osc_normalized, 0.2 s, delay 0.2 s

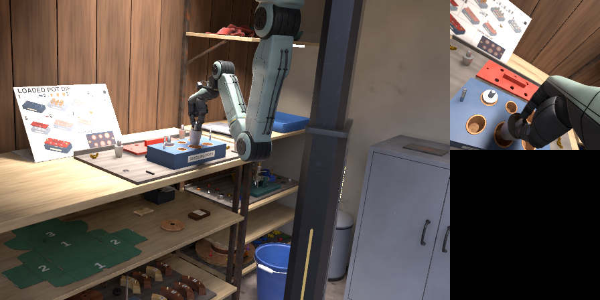R 424 -271 166, 0 0 -100, 83 -56 0, 2, tips 19 40 148, 22 70 150, 8 54 76, -13 52 68. Base. Camera -223 1355 528, 29 -92 -25, -94 -32 8

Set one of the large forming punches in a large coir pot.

[0.000, -0.003, -0.051, 0.000, 0.000, 0.000, 1.00, 0.009, 0.000, -0.005, -0.002, 0.001, 0.007, 0.000, 0.000, 0.000, 0.000, 0.000, 0.000, 0.000, 0.000, 0.000]
